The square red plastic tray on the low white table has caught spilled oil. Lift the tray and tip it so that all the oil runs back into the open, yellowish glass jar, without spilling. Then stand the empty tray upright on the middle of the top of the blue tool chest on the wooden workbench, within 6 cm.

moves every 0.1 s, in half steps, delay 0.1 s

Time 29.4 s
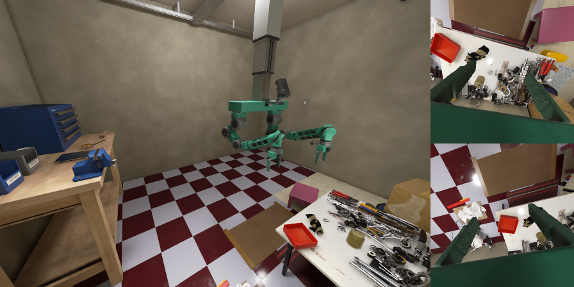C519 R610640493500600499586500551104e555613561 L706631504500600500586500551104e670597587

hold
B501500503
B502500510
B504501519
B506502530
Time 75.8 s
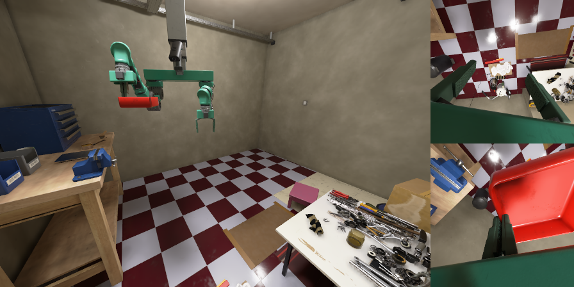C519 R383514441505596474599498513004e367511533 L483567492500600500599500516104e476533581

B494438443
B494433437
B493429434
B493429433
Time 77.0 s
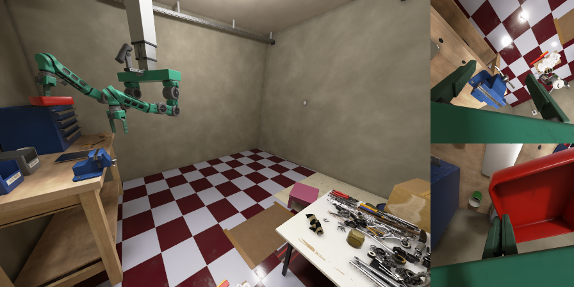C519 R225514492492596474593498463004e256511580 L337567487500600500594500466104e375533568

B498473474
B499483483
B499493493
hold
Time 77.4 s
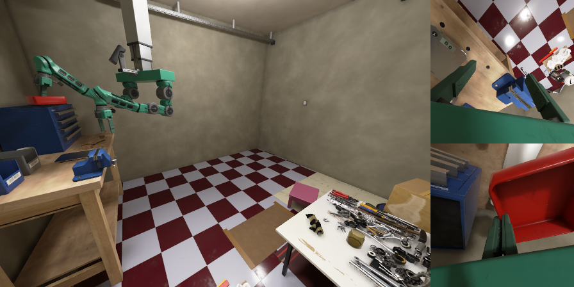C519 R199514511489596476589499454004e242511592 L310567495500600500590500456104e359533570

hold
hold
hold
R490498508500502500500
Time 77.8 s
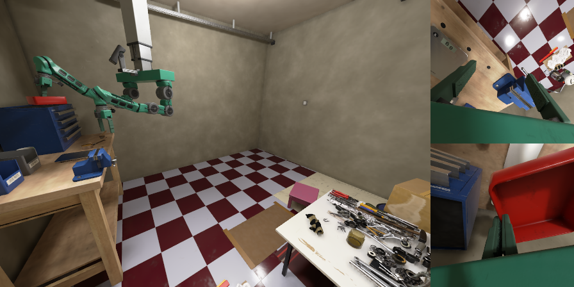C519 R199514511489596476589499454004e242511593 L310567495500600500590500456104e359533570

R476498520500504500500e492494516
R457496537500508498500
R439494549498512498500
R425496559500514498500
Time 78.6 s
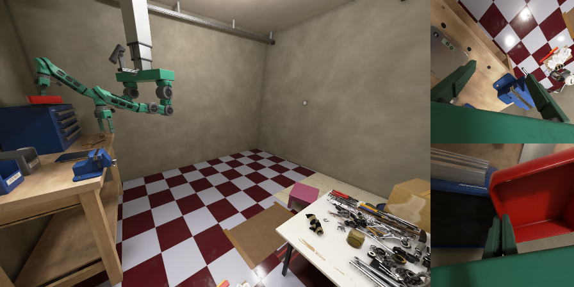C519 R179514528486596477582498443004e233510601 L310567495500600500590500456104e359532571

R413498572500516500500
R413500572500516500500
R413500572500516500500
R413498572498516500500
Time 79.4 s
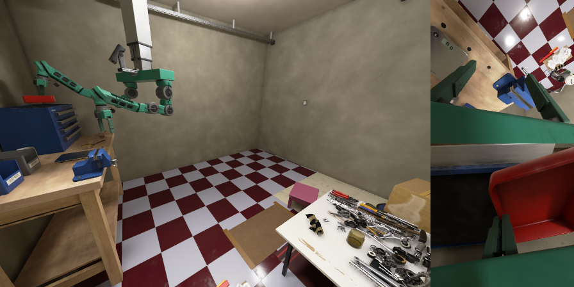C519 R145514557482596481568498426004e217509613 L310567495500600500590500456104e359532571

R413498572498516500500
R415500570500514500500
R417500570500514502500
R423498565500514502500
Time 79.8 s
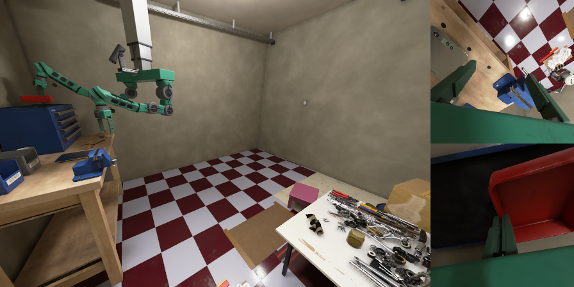C519 R128514571480597483559498420004e208506619 L310567495500600500590500456104e359532571

R431500557498514500500
R441504547498512500500
R449512541498510500500
R463522531
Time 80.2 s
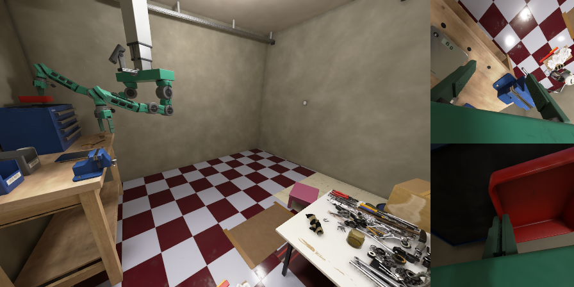C519 R114514583479597485551498414004e202501624 L310567495500600500590500456104e359532571

R472528523500504500500
R484530514
R490526508
R494524504498502500500
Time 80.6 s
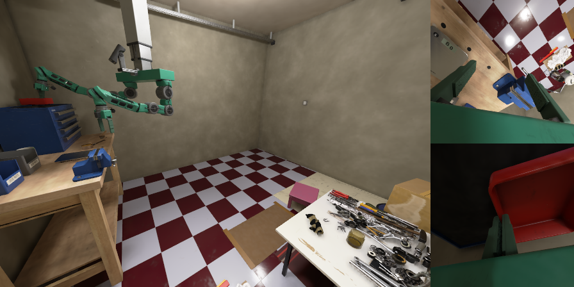C519 R108519588478597486549499413004e200501627 L310567495500600500590500456104e359532571

R496522502
R500518500
R500516498
R500508498
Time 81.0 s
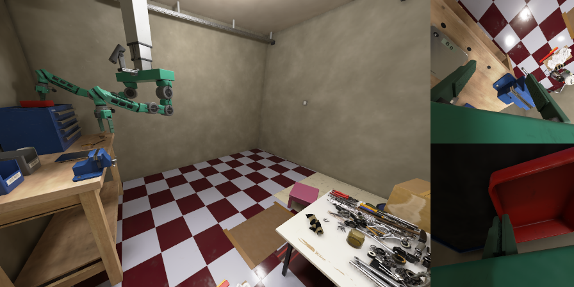C519 R107523589478596486548498412004e200505628 L310567495500600500590500456104e359532571

hold
hold
R502502500
R502502500500500500525
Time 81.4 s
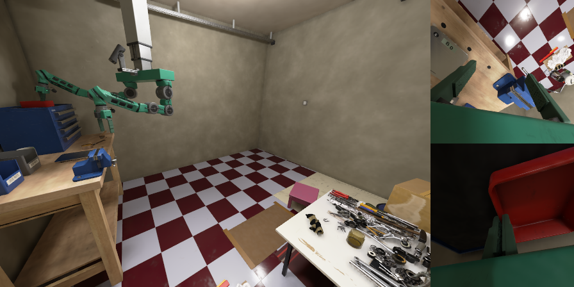C519 R107524589477596486548498412004e200506627 L310567495500600500590500456104e359532571

hold
hold
hold
hold
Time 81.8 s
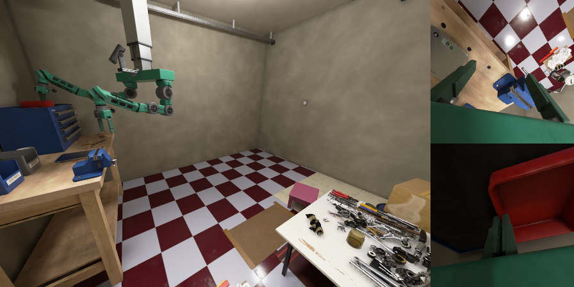C519 R107524589477596486548499412006e200506627 L310567495500600500590500456104e359532571

hold
hold
hold
R500496500
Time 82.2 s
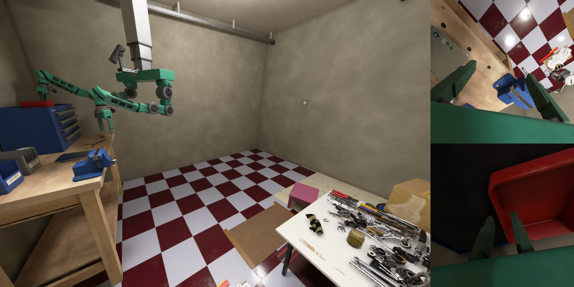C519 R107525589477596486548498412031e200506627 L310567495500600500590500456104e359532571

R504482502
R508460506
R518434512
R528416519500500502500
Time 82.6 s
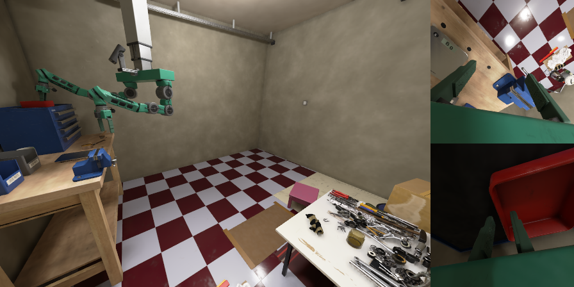C519 R108521589477596486548498412031e200505628 L310567495500600500590500456104e359532571

R545418529494500510500
R557432537486500520500
R565456541483500526500
R567468541481500530500
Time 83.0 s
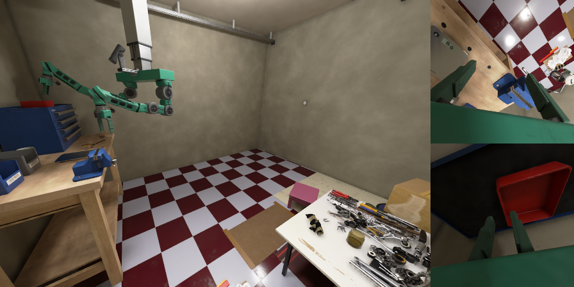C519 R114507593473595483548498412031e203507630 L309567495500600500590500456104e359532571

R567476541483500528500e547584535
R565478541484500524500e551564537
R553482535490500514500e547532529 Le500502500
R536490523496498506500
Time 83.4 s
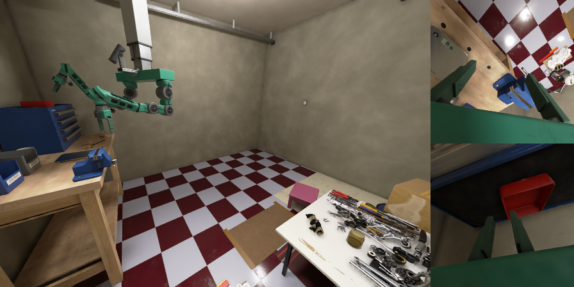C519 R129499602452583471548497412031e212524637 L310567495500600500590500456104e359532571

R518494512
R506500504500500500500
hold
hold
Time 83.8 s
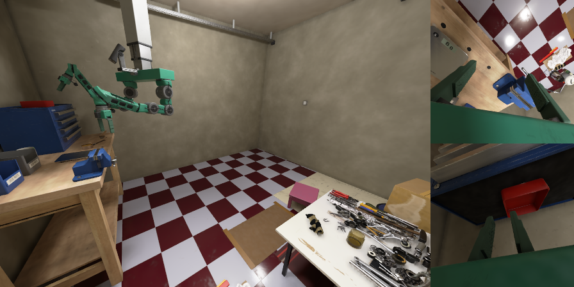C519 R134498606450581469549497413031e216526639 L310567495500600500590500456104e359533570

hold
hold
hold
hold
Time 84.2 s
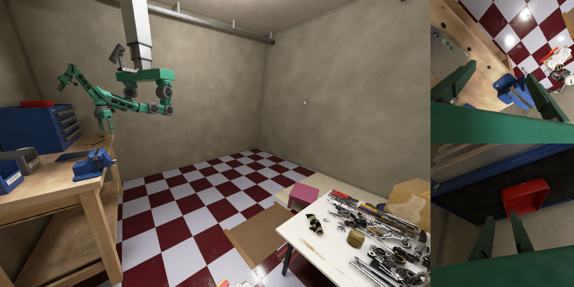C519 R134498605450581469549497413031e216526639 L310567495500600500590500456104e359533570

hold
hold
hold
hold
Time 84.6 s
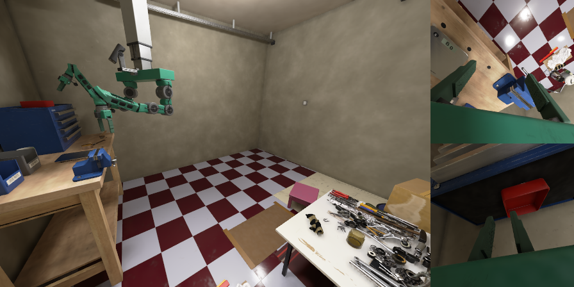C519 R134498605450581469549497413031e216526639 L310567495500600500590500456104e359532570

hold
hold
hold
hold
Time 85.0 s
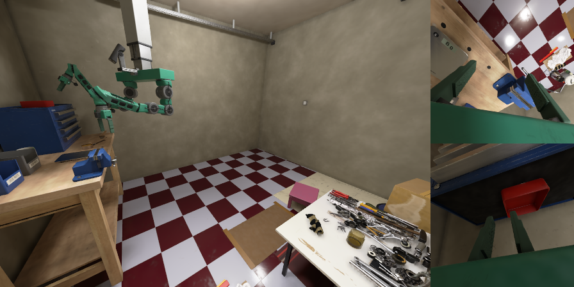C519 R134498605450581469549497413031e216526639 L310567495500600500590500456104e359532570

hold
hold
hold
hold
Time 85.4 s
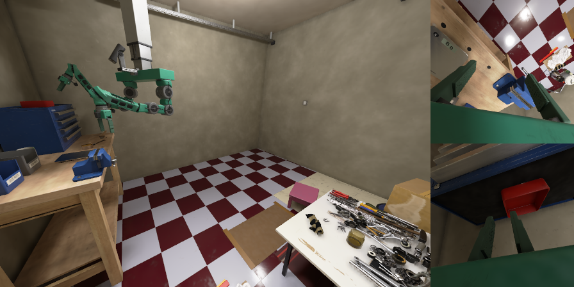C519 R134498605450581469549497413031e216526639 L310567495500600500590500456104e359532570

done
